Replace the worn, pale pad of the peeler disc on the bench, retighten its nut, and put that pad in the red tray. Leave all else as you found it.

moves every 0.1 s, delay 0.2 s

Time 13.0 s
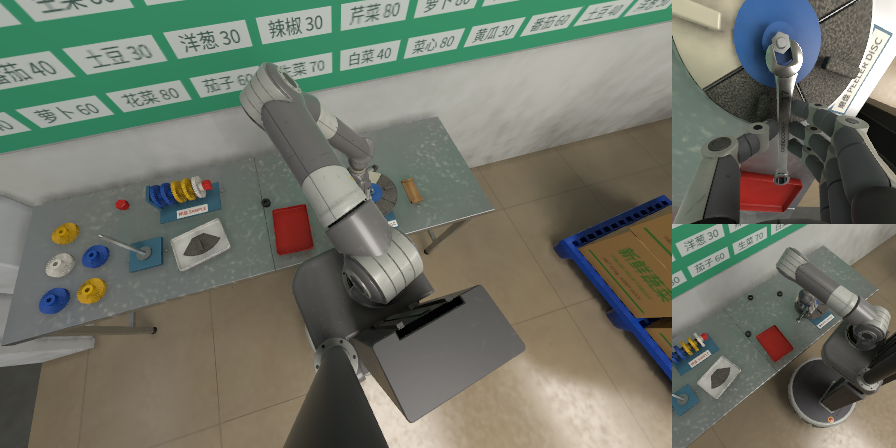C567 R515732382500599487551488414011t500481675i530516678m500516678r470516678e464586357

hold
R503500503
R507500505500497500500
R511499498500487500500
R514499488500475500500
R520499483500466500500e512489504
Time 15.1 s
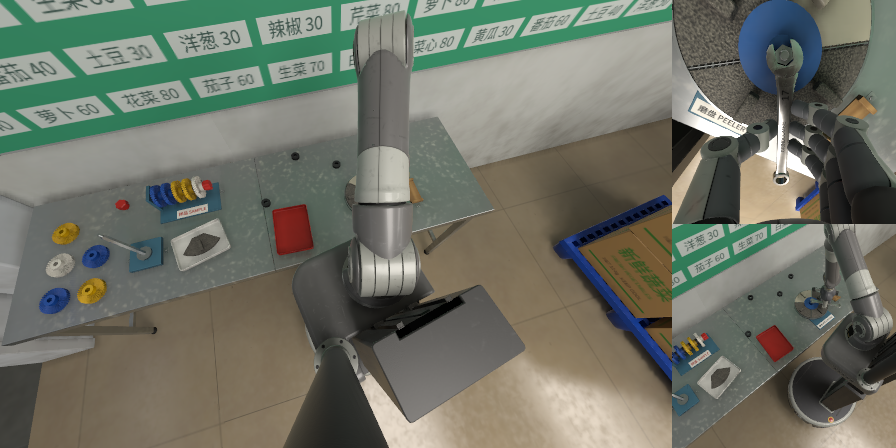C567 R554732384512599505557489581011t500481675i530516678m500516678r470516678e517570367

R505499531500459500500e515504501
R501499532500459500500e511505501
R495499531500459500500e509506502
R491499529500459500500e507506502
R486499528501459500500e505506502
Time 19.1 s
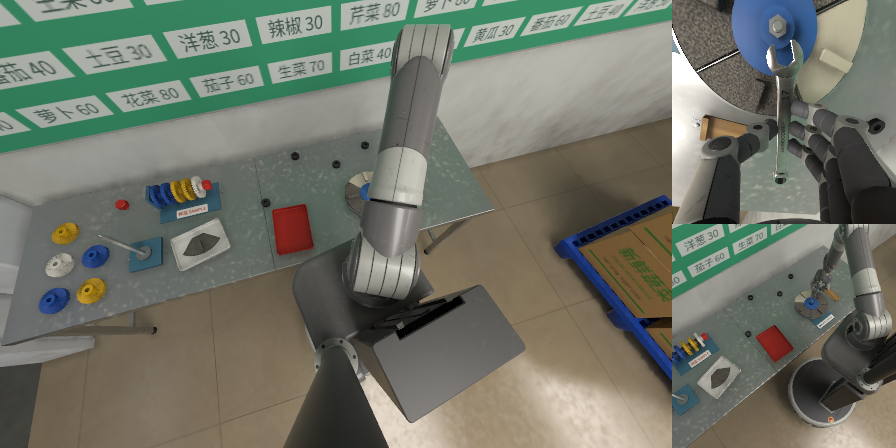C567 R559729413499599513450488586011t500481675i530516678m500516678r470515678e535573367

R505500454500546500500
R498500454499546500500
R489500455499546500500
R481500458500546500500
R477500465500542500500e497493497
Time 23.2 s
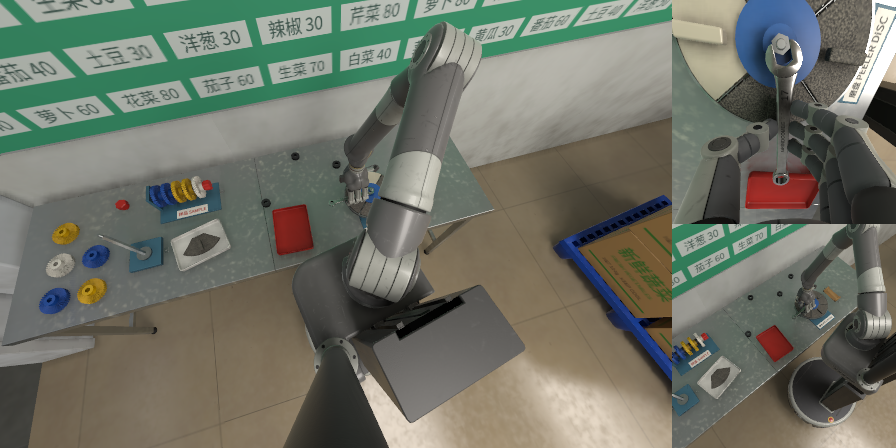C567 R513732386498599489535491407011t500481675i530516678m500516678r470515678e545573365

R510500496500488500500
R512500486500476500500
R516499480500467500500
R520499479500462500500
R524499481500460500500
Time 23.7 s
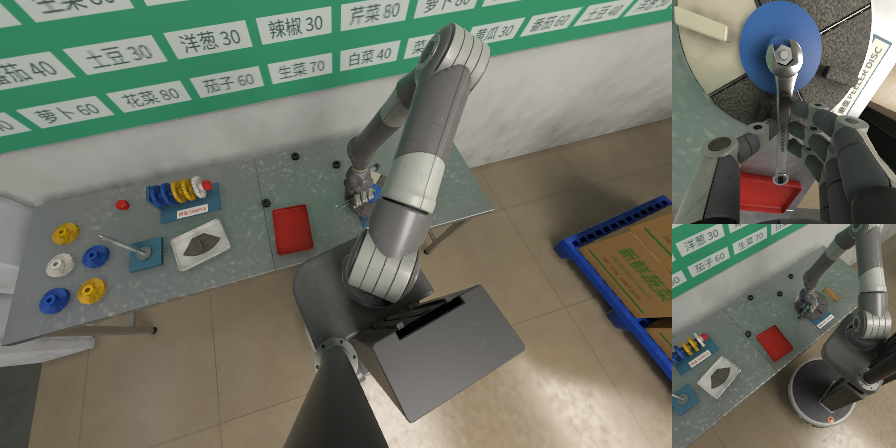C567 R518732383500599489557490419011t500481675i530516678m500516678r470515678e548574363

R527499484500460500500
R529500489500460500500e522500489
R530500493500460500500e524501488
R531499498500460499500e522500487
R530499503500460499500
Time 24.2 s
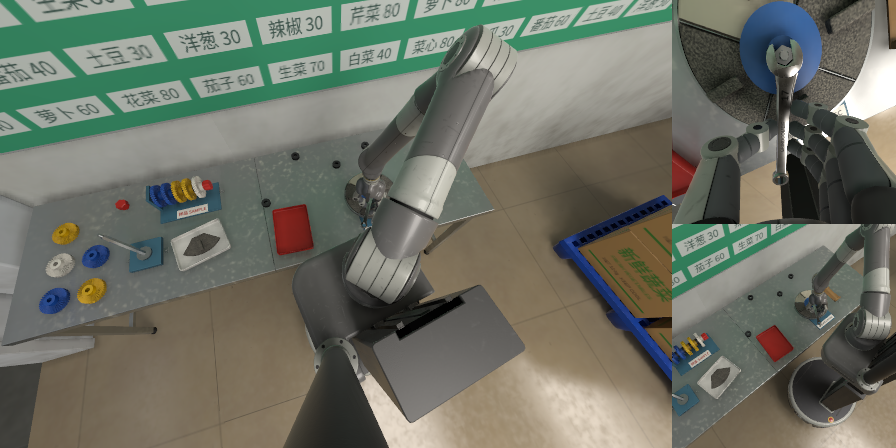C567 R533732375508599492598491481011t500481675i530516678m500516678r470515678e557572359

R529499508500460500500
R529499512500460500500e520502487
R526500516500460500500e520504488
R523500520500460500500e517504490
R519499523500462499500e518507490
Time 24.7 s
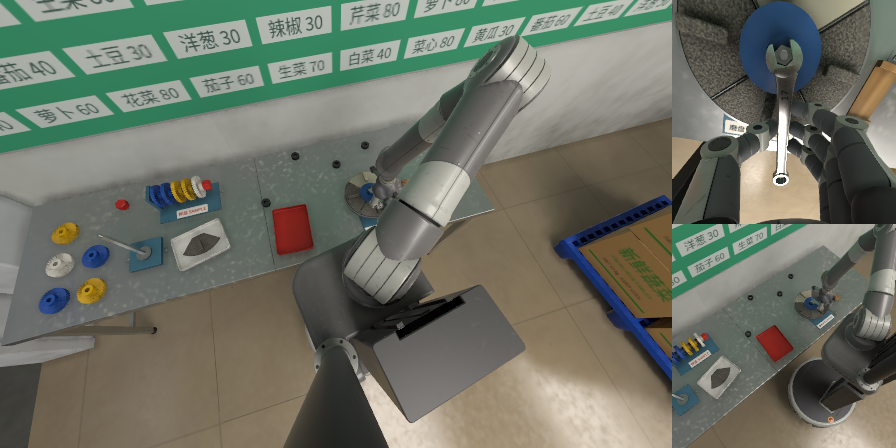C567 R549731378511599500583491555011t500481675i530516678m500516678r470515678e569572351

R515499524500463499500e525513486
R511500525500462500500e536525479
R508500528500462500500e542534474
R504499529501462500500e532534480
R500499530501461500500e526536483
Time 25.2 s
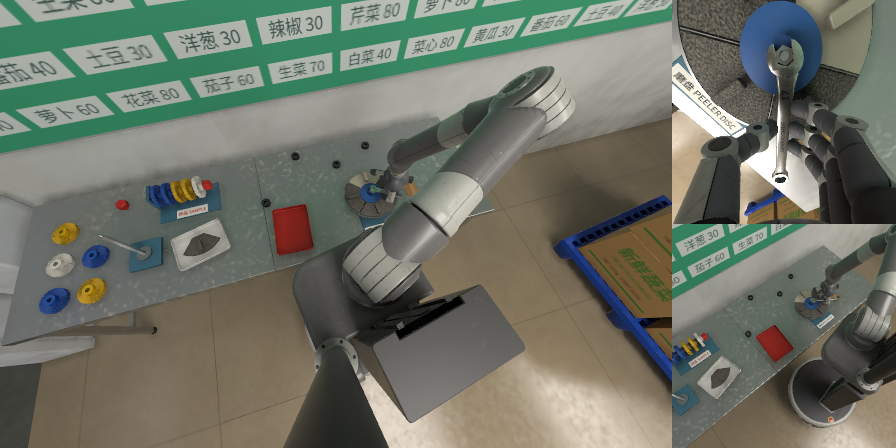C567 R557732392509599507525491596011t500481675i530516678m500516678r470515678e583579344

R495499529500461500500e520537488
R490500528500460500500e509530498
R485500527501459500500
R481499525501460500500
R481501516500468501500e504533500
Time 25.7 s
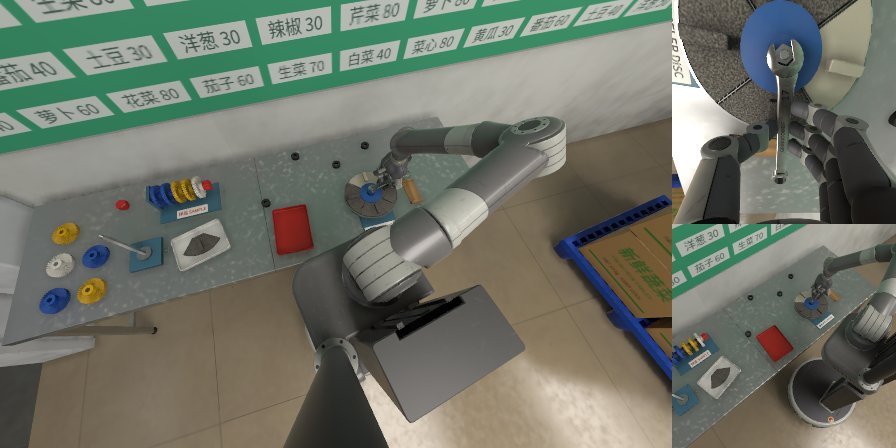C567 R555732408501599511452491587011t500481675i530516678m500516678r470515678e595598336

R486502507500481501500
R495499503501492500500
R496498501501496499500
R497499501501497500500e515601458
R500499501500498500500e510602458
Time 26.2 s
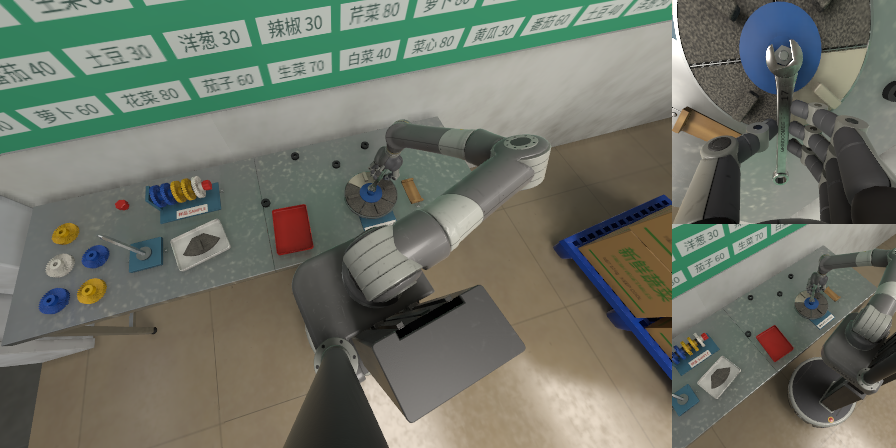C567 R548731415497599511421491561011t500481675i530516678m500516678r470515678e596610337

Ri500485494r500482492
hold
hold
hold
hold
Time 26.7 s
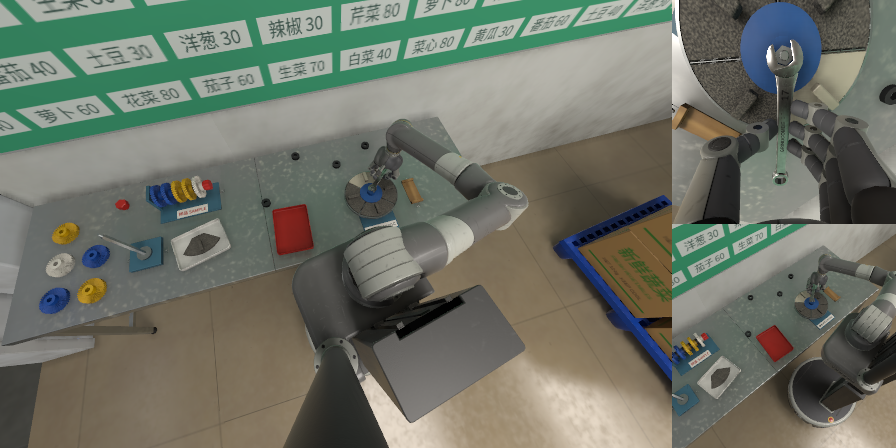C567 R548731415496599511420491559011t500481675i530516678m500515678r470515677e600639325

hold
hold
hold
R504501500500504500500
R508501501501507501500
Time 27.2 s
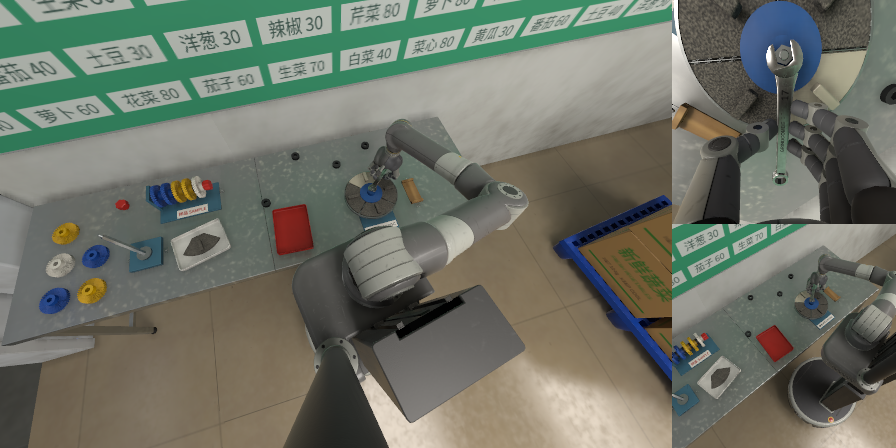C567 R548731415496599511420491559011t500481675i530516678m500515678r470515677e600639325

R509500506501505501500
R510498510500504500500
R516495503500513500500e502496499
R522492491500525500500e509493487
R525493477500535500500e513489479
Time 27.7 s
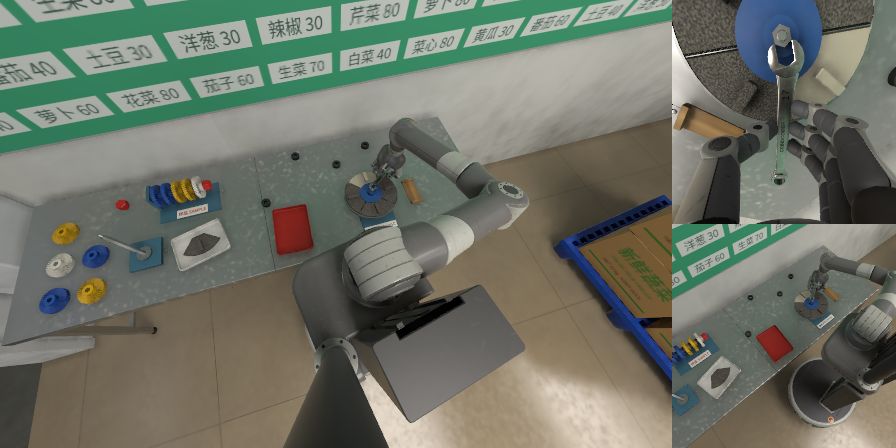C567 R553731418497599512427490567011t500481675i530516678m500516678r470515677e600639325

R522497468500540500500e514488475
R515500463500541500500e513488475
R510500461500540500500i500483493r500484493e511484479
R504499461499540500500e509465491
R498500461499540500500e504446506
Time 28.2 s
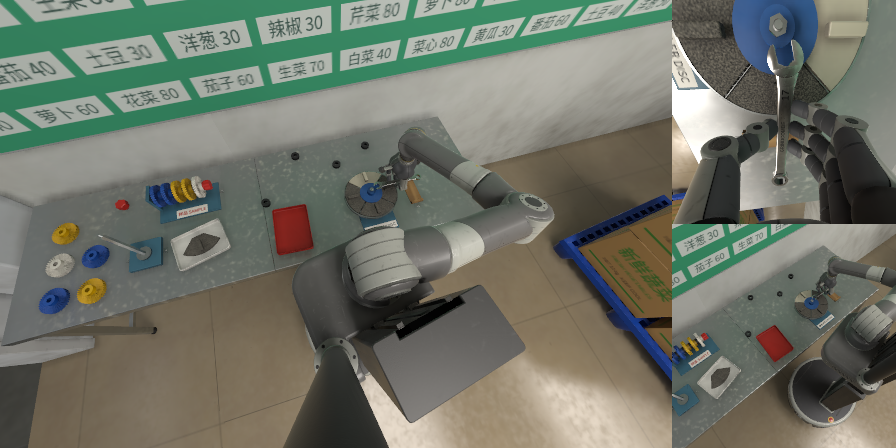C567 R564729402505599511487489599011t500481675i530516678m500515678r470515677e606633314

R492500463499539500500
R487499465499538500500e491439523
R483500468499537501500e481432536
R479498471499538500500e478448535
R474498474499538500500e485477523
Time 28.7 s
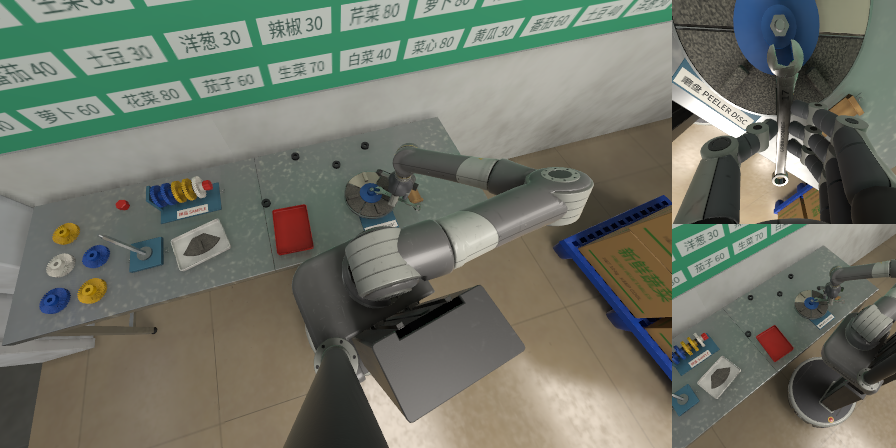C567 R561730382511599505556489582011t500481675i530516678m500515678r470515677e608610315

R471499477500537501500e489493517
R470500481500536500500e490498518
R474501488499530500500e490501518
R480503494499521500500e492503514
R490504498500511500500e495503509
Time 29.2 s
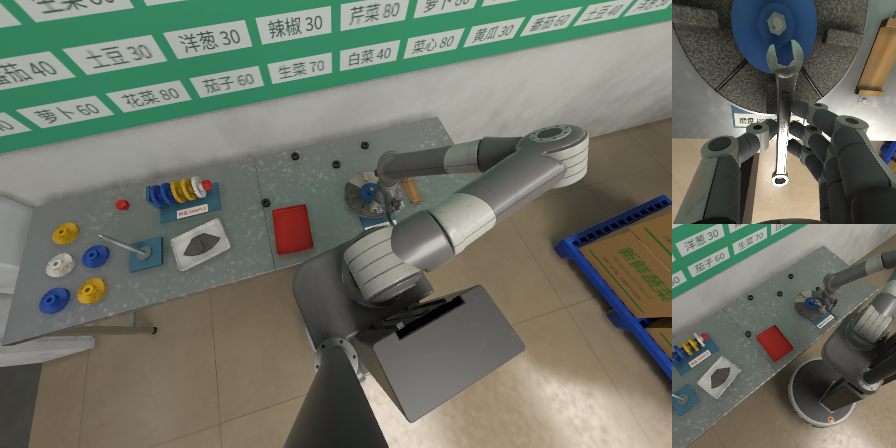C567 R546730369512599497596490527011t500481675i530516678m500515678r470515677e600596328

R496503502e499502504
hold
R499501502
hold
hold
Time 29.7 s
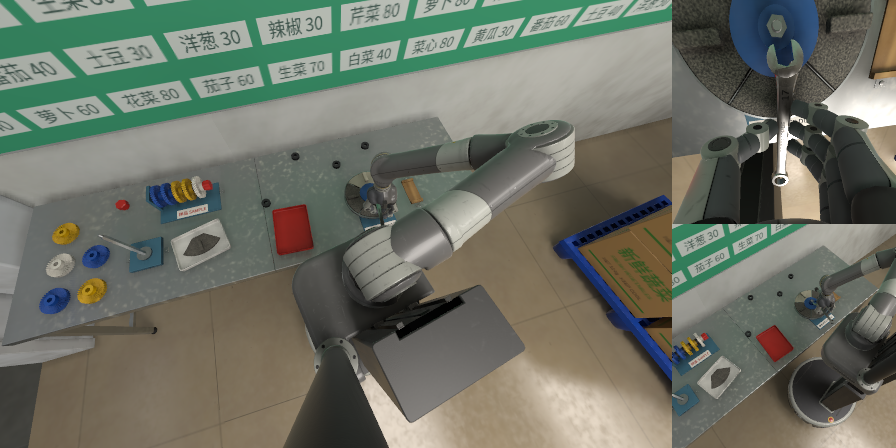C567 R542731369511599495599490513011t500481675i530516678m500515678r470515677e597597333

R499499500500501501500
R496499502500502501500
R494500503500502501500
R497500503
R502499503500499500500
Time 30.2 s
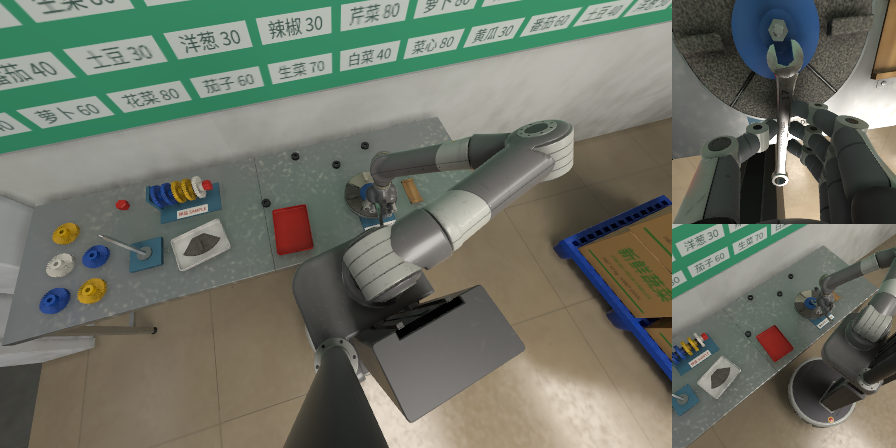C567 R541731370510599495599491511011t500481675i530516678m500515678r470515677e597597334

R508499503500493500500
R512500503500487500500e506502491
R514500505500484500500e507501490
R513499506500484500500e505501492
R506499506500490500500
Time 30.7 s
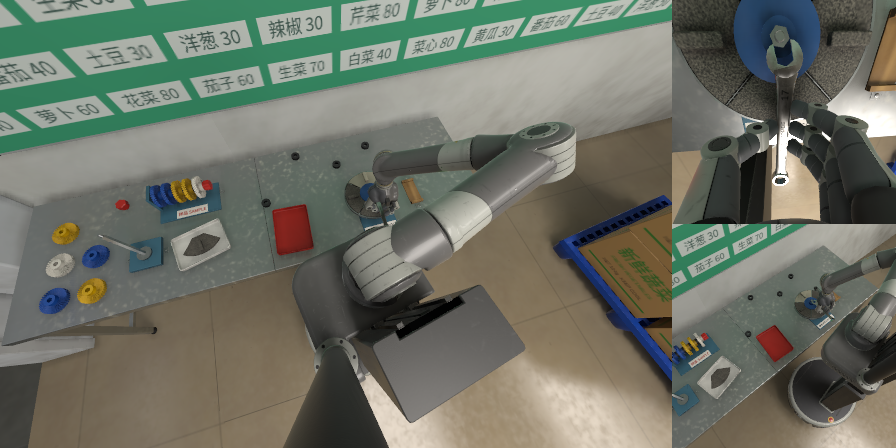C567 R544731371510599496597491524011t500481675i530516678m500515678r470515677e598598332

R499500504
hold
R499499501
hold
hold
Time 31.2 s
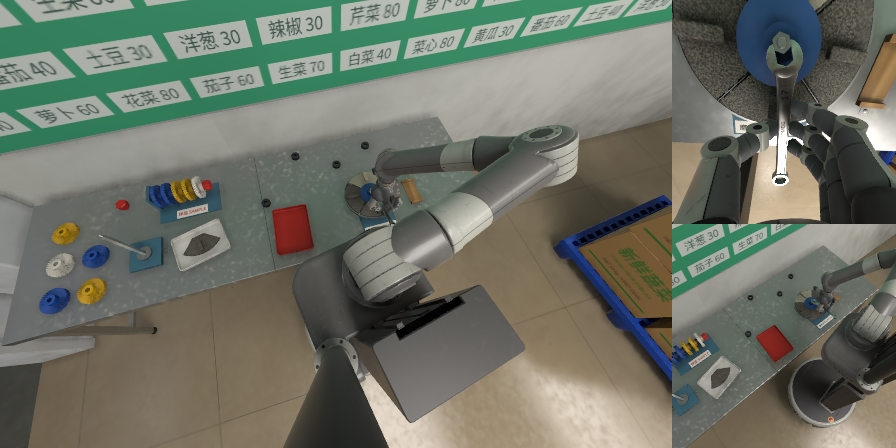C567 R546731374511599497593491535011t500481675i530516678m500515678r470515677e599598331

R496500503
R495500507500498500500
R503500510500488500500e500503500
R513499511500477500500e506503491
R519499513500469500500e508504488
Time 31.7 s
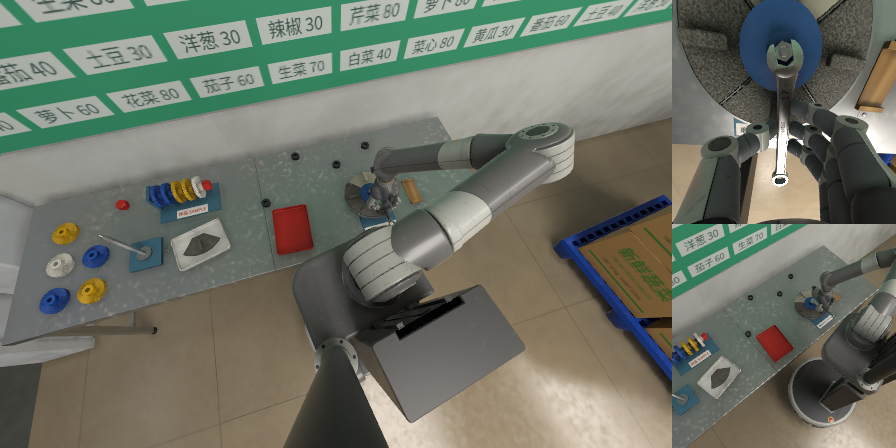C567 R545731376511599497592491539011t500481675i530516678m500515678r470515677e598598333

R521499518500463500500e508505488
R519500523500461500500e507506490
R515499525500461500500e506507492
R511499526501461500500e503509496
R507499528501461500500e503510497
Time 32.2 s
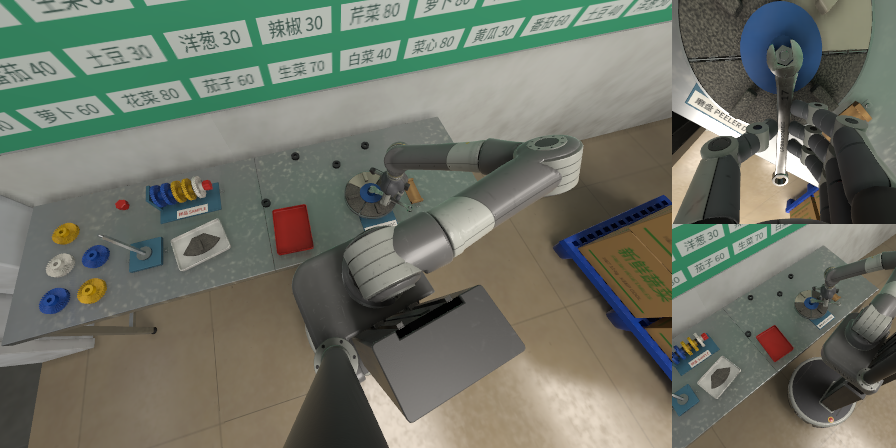C567 R555731386510599504550491586011t500481675i530516678m500515678r470515677e601601328

R503499528500463500500e501512501
R500499526500466500500e499511504
R498500520501474500500e499509503
R498499513501483500500e499505502
R499499506501492500500e499503502
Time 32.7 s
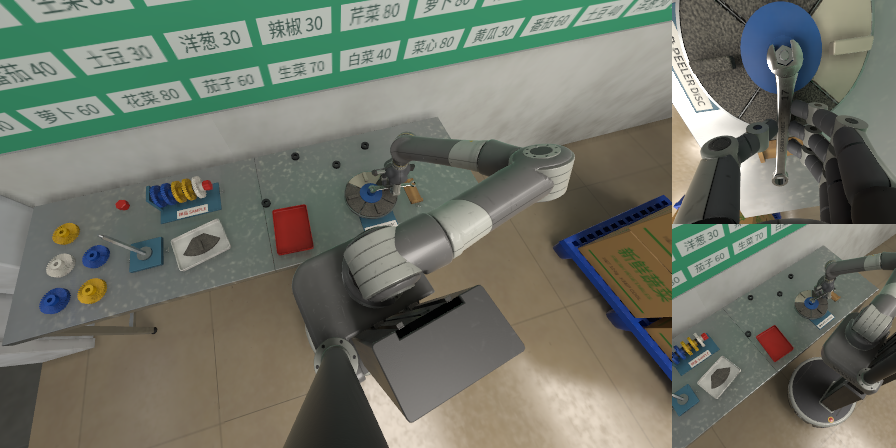C567 R558732399506599509490492599011t500481675i530516678m500515678r470515677e602607327

Rm500483493r500485494
R500500499500500500500
hold
hold
R502499500500501500500
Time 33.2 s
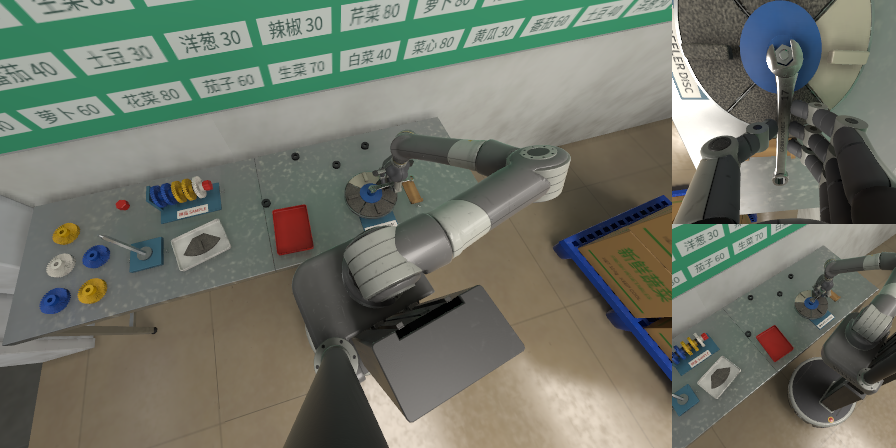C567 R557732403504599510474491596011t500481675i530516678m500515678r470515677e602609328

R504499500500502500500
R509499503500502500500
R513496506500502500500
R512482505500507500500e501489496
R510470502500515501500e500478495
R514474500500527501500e499477496
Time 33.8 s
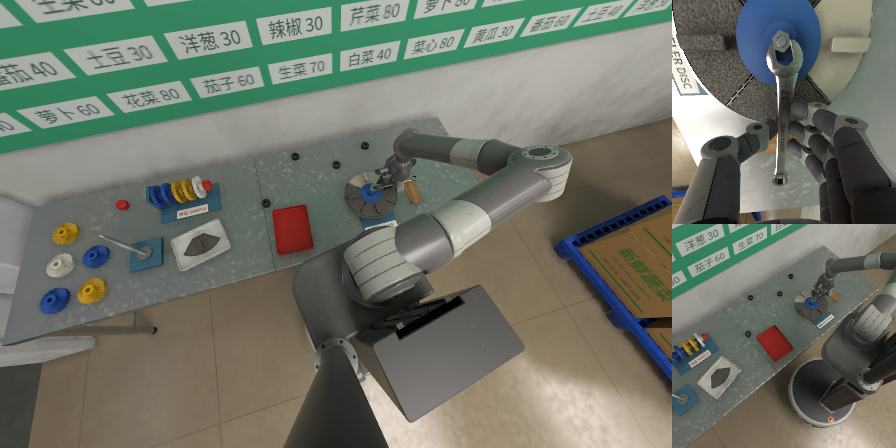C567 R561731404505599510477491597011t500481675i530516678m500515678r470515677e602608328

R520487501499539502500e497484501
R522496502499544502500e496487503
R522499502500544502500e495489505
R522500501500544502500e496491504
R522502501501544502500e496494505
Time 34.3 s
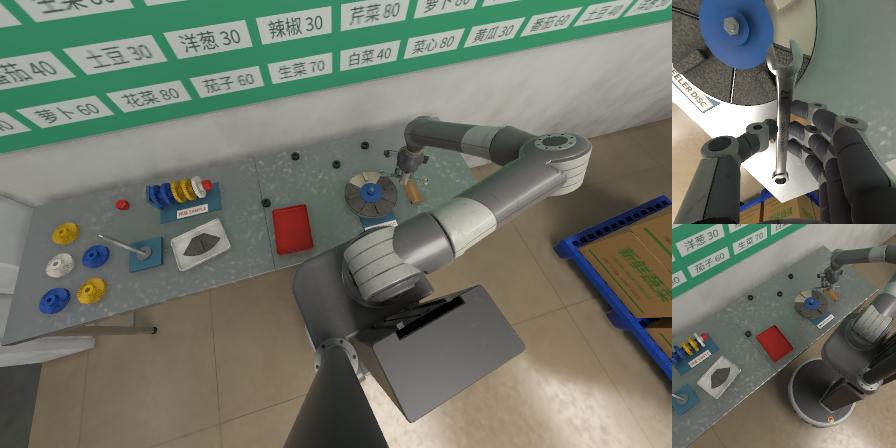C567 R570721405507600506533492594011t500481675i530516678m500515678r470515677e601598326

R522511502501543501500e497500505
R521523501501540501500
R514538500501528501500
R506548500501514500500
R501545500501505500500
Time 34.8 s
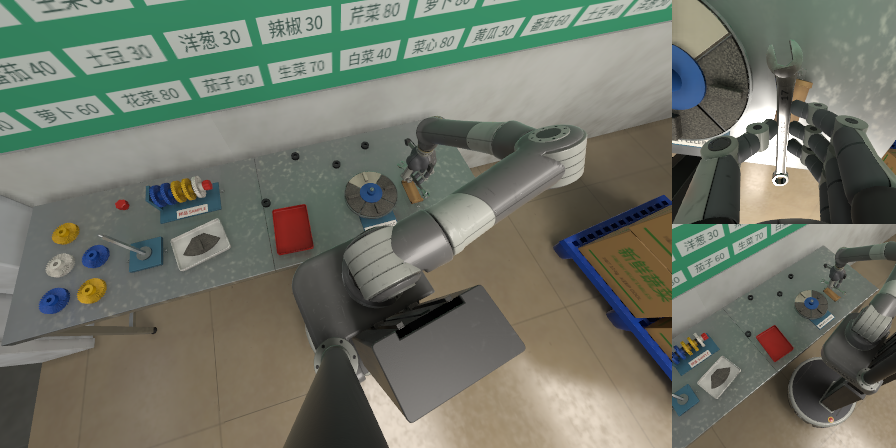C567 R582726406507600502592493539011t500481675i530516678m500515678r470515677e599597330

R500534500e499528506
R500520500
R499510499
R499506500
R499506500
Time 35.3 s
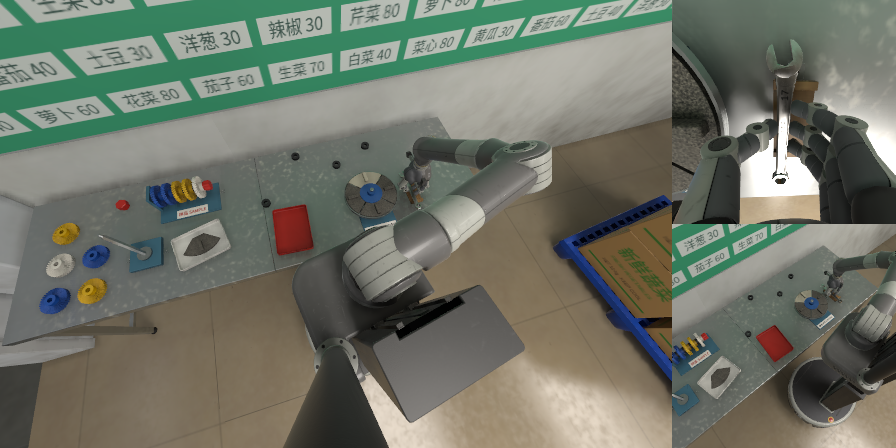C567 R584747406506600501596494526011t500481675i530516678m500515678r470515677e598612334

hold
R500501500
hold
hold
Rt500521491i500487494m500487494r500489495
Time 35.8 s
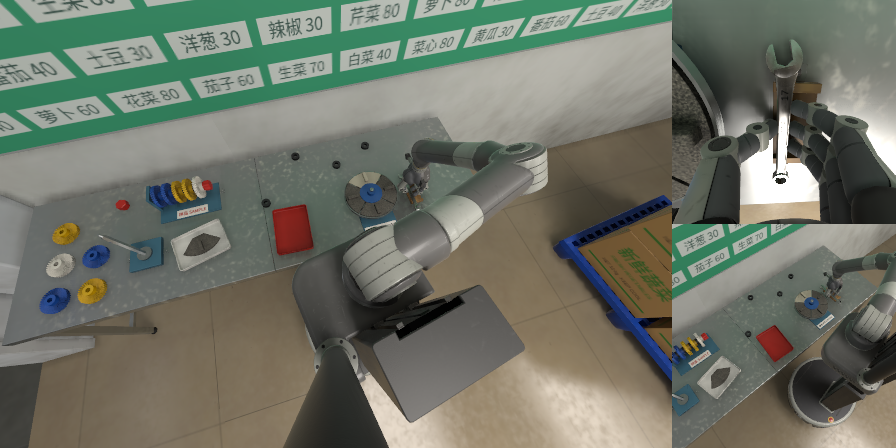C567 R584750406506600502596493527011t500481675i530516678m500515678r470515677e598614335

Rt500507498i500496499m500496499r500496499
Rt500499500i500501500m500501500r500501500
Rt500498500i500502500m500502500r500502500
Rt500497500i500503500m500503500r500503500
Rt500496500i500504500m500504500r500504500
Rt500490500i500510500m500511500r500510500
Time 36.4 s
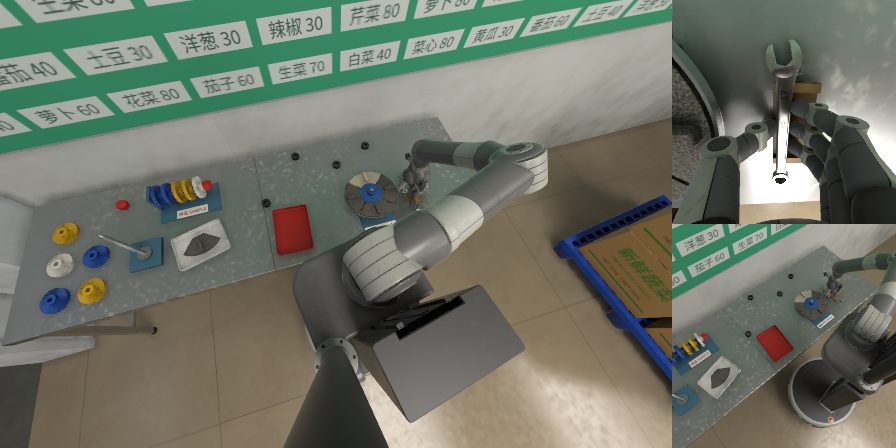C567 R584750406506600502596493527015t500478676i530517678m500517678r470517678e598613335

Rt500492500i500510500m500511500
Rt500495500i500507500m500508500r500507500
Rt500498500m500503500
R500498500r500502500
R500491500
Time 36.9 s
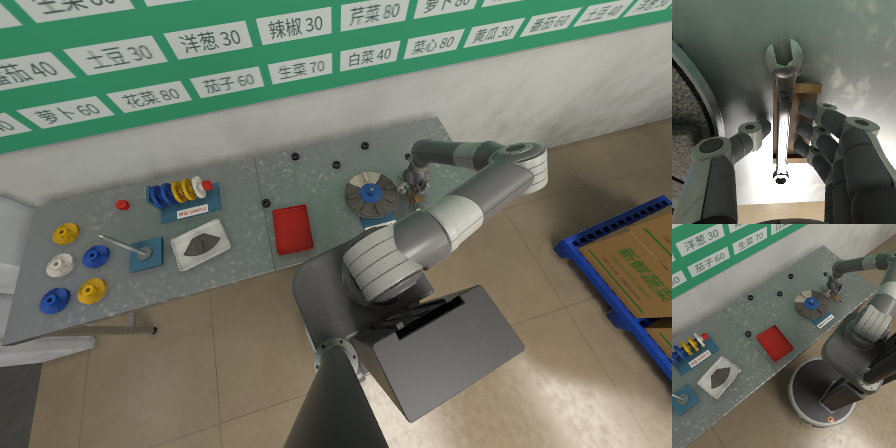C567 R584750406506600502596493527035t500470676i530528678m500528678r470527678e598614335

R500481500
R500469500
R500461500e503472491
R500459499e502472491
R500462499e501474491
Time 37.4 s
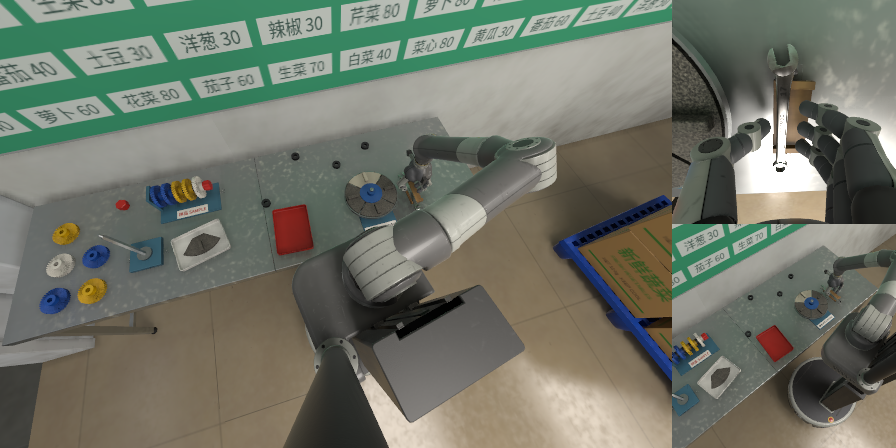C567 R583742406506600502596493527036t500470676i530528678m500529678r470529678e598607333

R500471500e500481494
R500482500e500489496
R500491501
hold
hold
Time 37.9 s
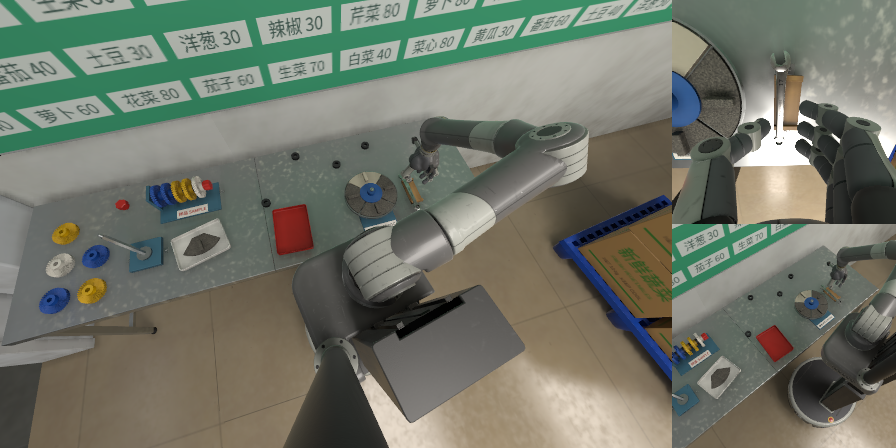C567 R584724406507600502596493527036t500469676i530528678m500529678r470529678e599594329

hold
hold
hold
R499500501501500499500
R497501503501501498500
R494501504502501498500e494494507
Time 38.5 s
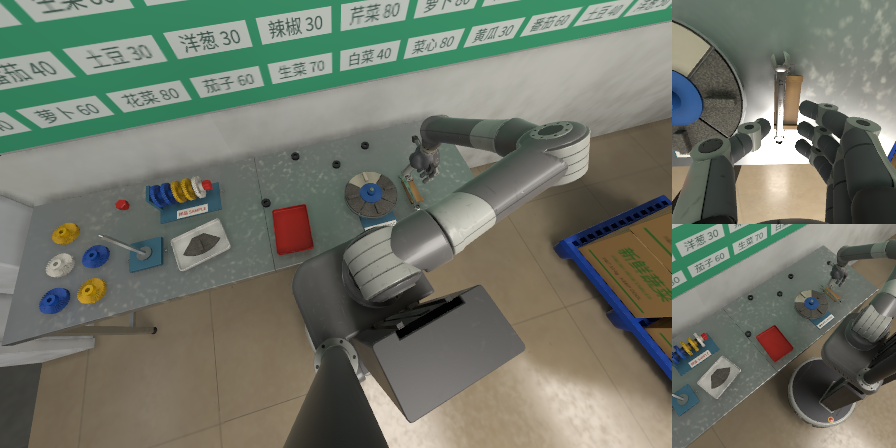C567 R583723406507600502596493527036t500469676i530528678m500529678r470529678e599594329

R492502505503501498500e493493508
R491502506504501497500e491491510
R489501508505500497500e489489512
R486501509506500498500e487487513
R483501509506501498500e484486515
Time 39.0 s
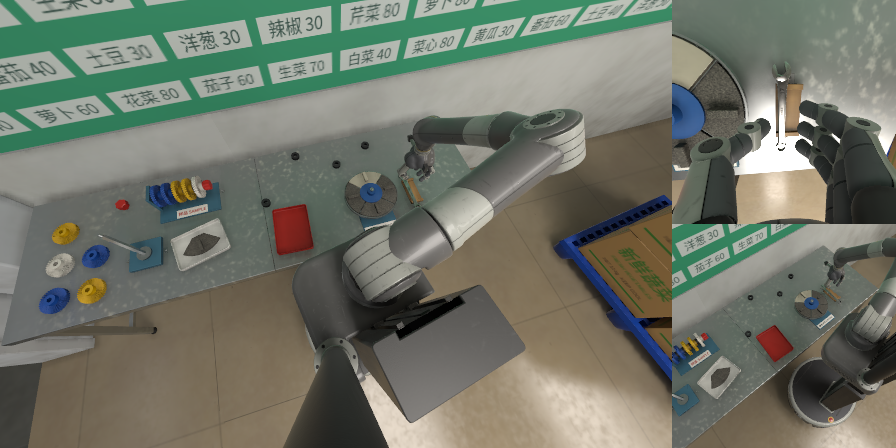C567 R580724409511599507596487525036t500469676i530528678m500529678r470529678e596591333

R481501509507501498500e482484515
R478499509508500499500e480482515
R475497509508499501500e478481515
R473496510508499503500e476481515
R472494511508499504500e475481514
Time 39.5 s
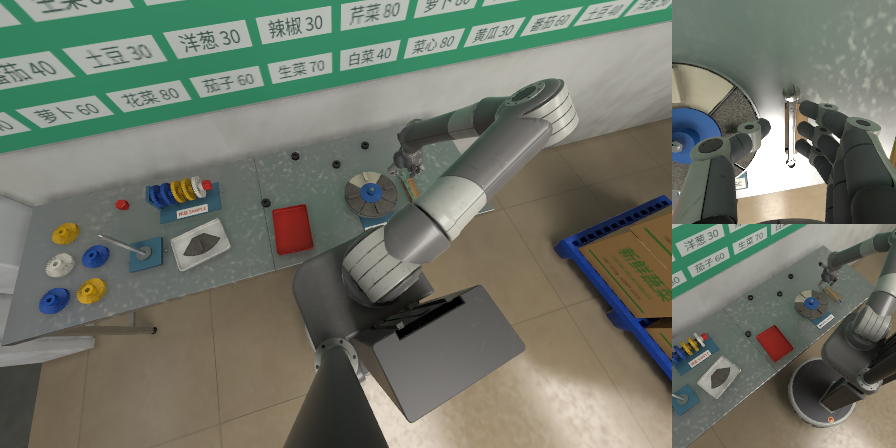C567 R569724415514597520596482522036t500469676i530528678m500529678r470529678e587583341

R470491511508498505500e474480513
R469488512508498506500e474480511
R469486512507498507500e475481509
R470483513506497508500e475481507
R470481514505496509500e476482505
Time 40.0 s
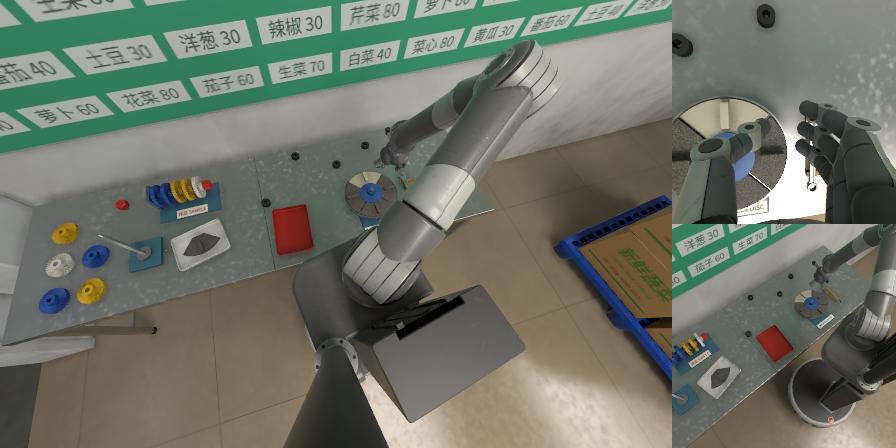C567 R553719421504594535597487522036t500469676i530528678m500529678r470529678e573572349

R470480514504496509500e477483503
R471478514503495509500e478484502
R472477512502495508500e480484501
R474477509500495507500e481485500
R476478506498495506500e481486499
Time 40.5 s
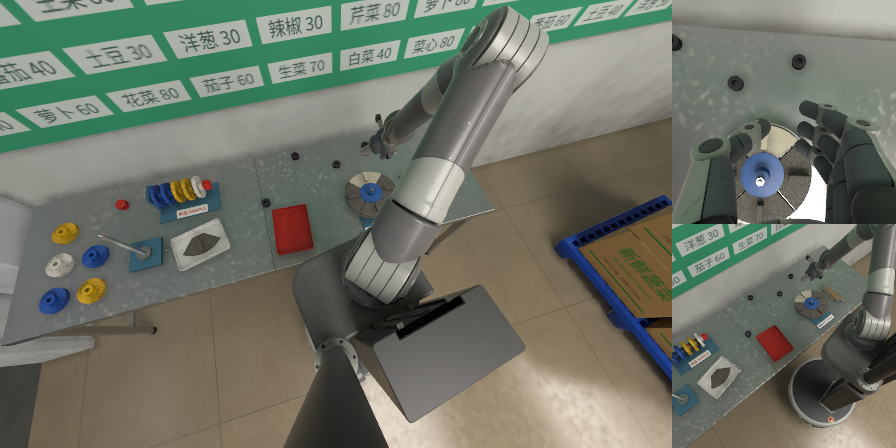C567 R536708429486590542596501529036t500469676i530528678m500529678r470529678e559562351

R476478503496494506500e481486498
R479479499495495504500e481486497
R483480497494496502500e482486497
R487482494493496501500e483487496
R490483492492496500500e483488496
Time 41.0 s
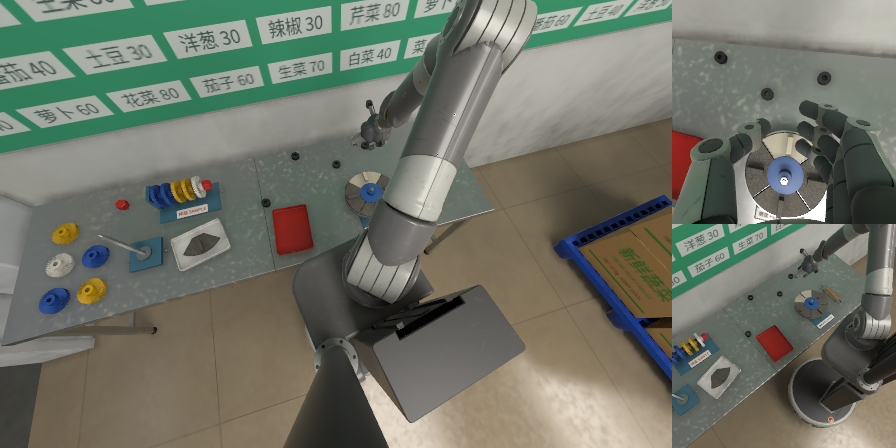C567 R523696430474590535592512538036t500469676i530528678m500529678r470529678e549554350

R494483491492498498500e484489495
R497483490492499497500e484489494
R500485489491499496500e485490495
R504485490491500494500e486491495
R506485491492501493500e487491495
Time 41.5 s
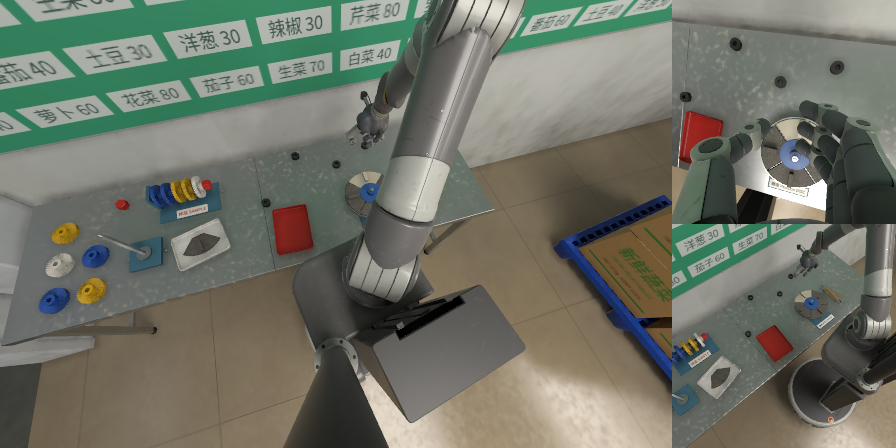C567 R519687425475595520591515539036t500469676i530528678m500529678r470529678e540547347

R507485492493502493500e487491495
R508485493494502493500e488492495
R509486494495502492500e490494495
R510487494495503492500e491495495
R509488495496503493500e491495496
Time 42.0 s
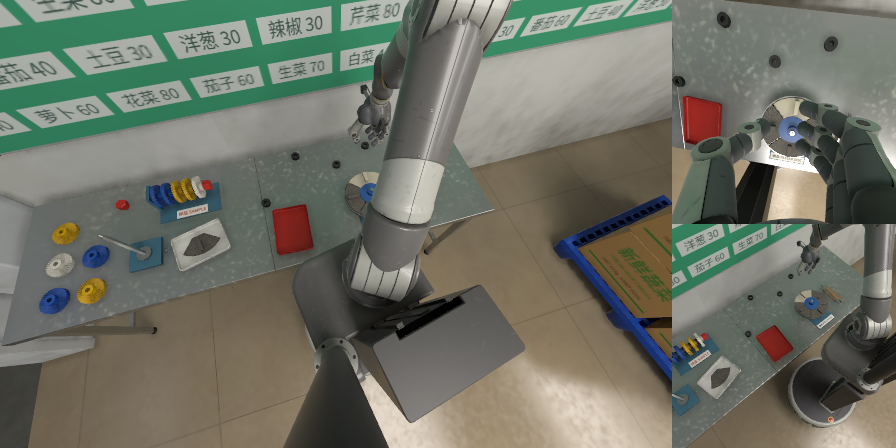C567 R524679420488599508593509535036t500469676i530528678m500529678r470529678e533542344

R508489496497502494500e493495497
R507490497498502495500e494496497
R506492498498502495500e495498497
R505493498498502496500
R503495499
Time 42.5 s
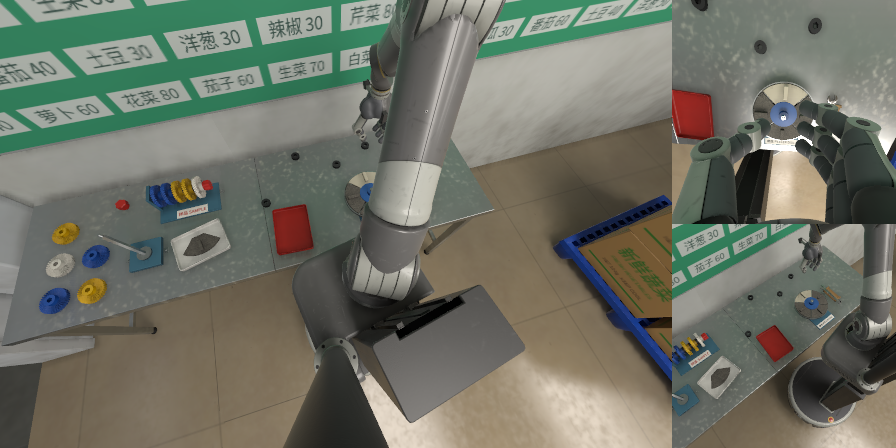C567 R528673418500600502595499530036t500469676i530528678m500529678r470529678e529539341

R502498500500500499500
R501500500500500499500
hold
hold
hold
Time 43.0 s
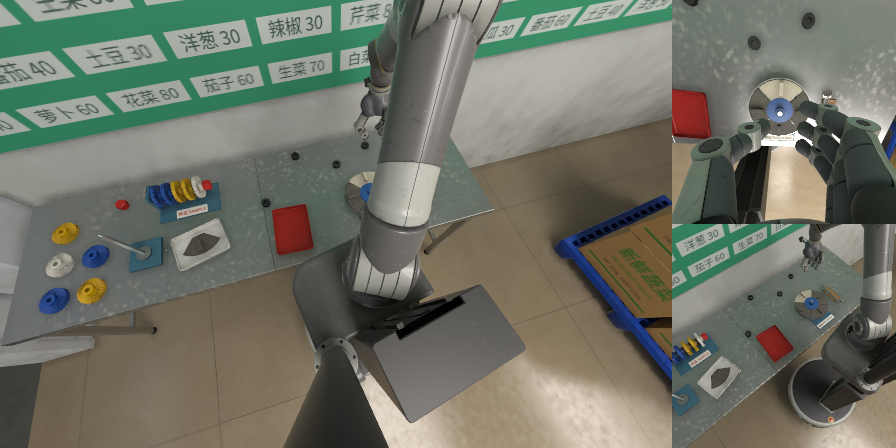C567 R530671417503600501596496529036t500469676i530528678m500529678r470529678e528538341

hold
R500502500
R500507500e501507500
R500513500e501514500
R500517499e500518499
R499521500e500520500
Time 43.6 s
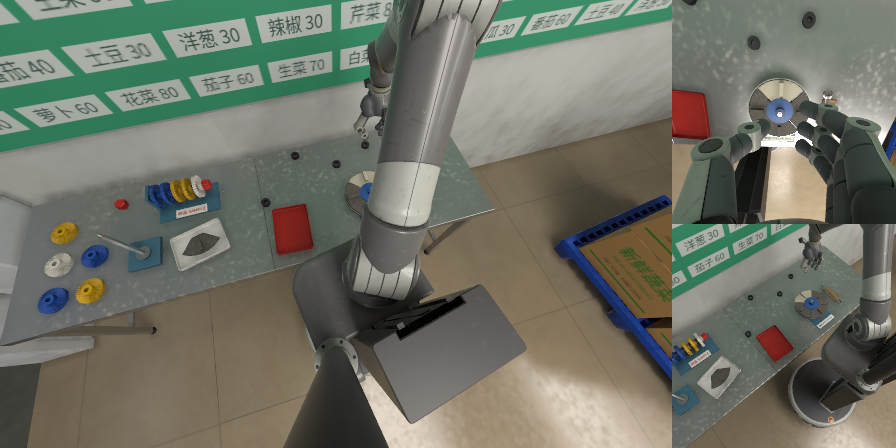C567 R530671417503600501596496529036t500469676i530528678m500529678r470529678e528537341

R499525500e500523503
R500524500e500522502
R500522500e500521501
R500521500e500521501
R500519500e500520500
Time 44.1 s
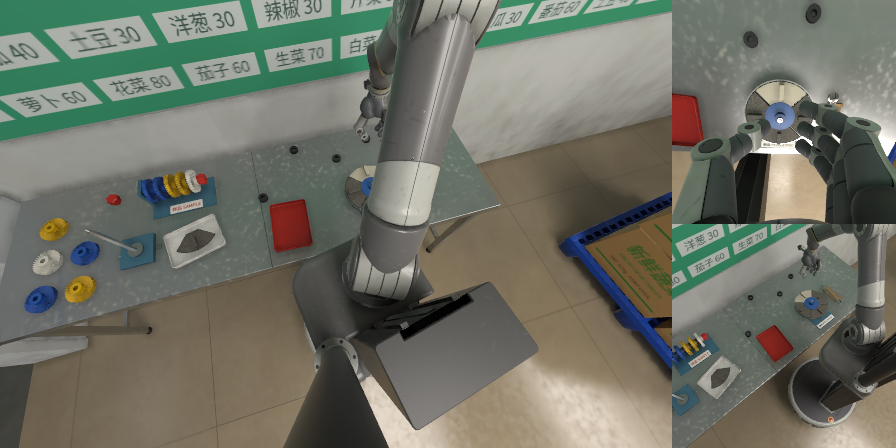C567 R530673417503600501596496529036t500469676i530528678m500529678r470529678e528538341

R500519500e500520499
R500520500e500521500
R500521499e500521500
R500520500e500520500
R500520500e500520500
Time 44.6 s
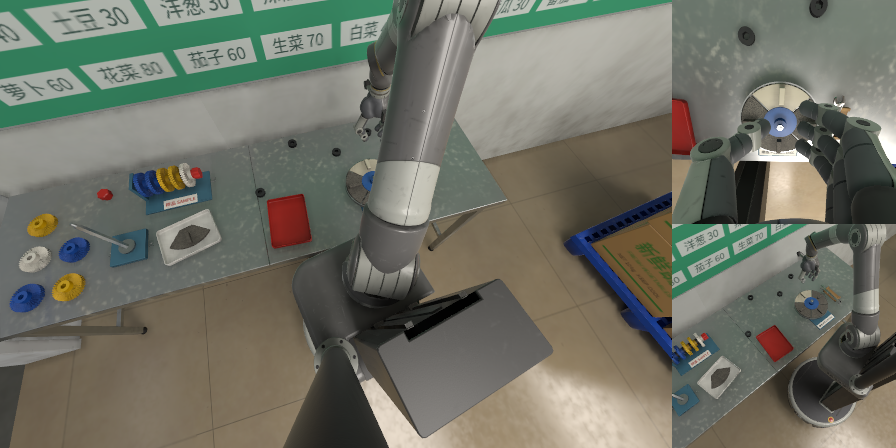C567 R530673417503600501596496529036t500469676i530528678m500529678r470529678e528538342

R500519500e500520500
R500519500e500520500
R500519500e500520500
R500520500e500520500
R500519500e500520500
